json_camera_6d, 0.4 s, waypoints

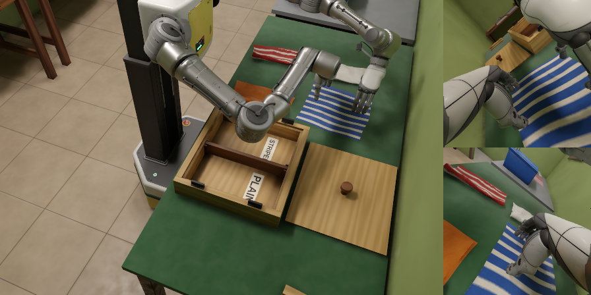R 381 -227 1472, -1 63 78, 43 -70 57, 72, tips 11 7 134, 25 95 135, 7 95 135, -12 96 131. L 522 -173 1427, -2 64 76, 43 -69 59, 72, tips 11 -7 134, 25 -95 135, 7 -95 135, -11 -96 131. Base. Camera 1064, 1 -63 -77
{"right": {"position": [0.381, -0.227, 1.472], "rotation": [-0.901, -0.344, 0.265, 0.434, -0.699, 0.568], "gripper": 0.072, "thumb": [0.011, 0.007, 0.134], "index": [0.025, 0.095, 0.135], "middle": [0.007, 0.095, 0.135], "ring": [-0.012, 0.096, 0.131]}, "left": {"position": [0.522, -0.173, 1.427], "rotation": [-0.903, -0.337, 0.266, 0.429, -0.686, 0.587], "gripper": 0.072, "thumb": [0.011, -0.007, 0.134], "index": [0.025, -0.095, 0.135], "middle": [0.007, -0.095, 0.135], "ring": [-0.011, -0.096, 0.131]}, "base": [0.000, 0.000, 0.000]}

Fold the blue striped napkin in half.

{"right": {"position": [0.381, -0.204, 1.502], "rotation": [-0.909, -0.327, 0.257, 0.416, -0.703, 0.577], "gripper": 0.072, "thumb": [0.012, 0.007, 0.134], "index": [0.025, 0.095, 0.135], "middle": [0.007, 0.095, 0.135], "ring": [-0.012, 0.096, 0.131]}, "left": {"position": [0.521, -0.148, 1.458], "rotation": [-0.909, -0.327, 0.260, 0.417, -0.692, 0.590], "gripper": 0.073, "thumb": [0.011, -0.006, 0.134], "index": [0.025, -0.095, 0.135], "middle": [0.007, -0.095, 0.135], "ring": [-0.011, -0.096, 0.131]}, "base": [0.000, 0.000, 0.000]}
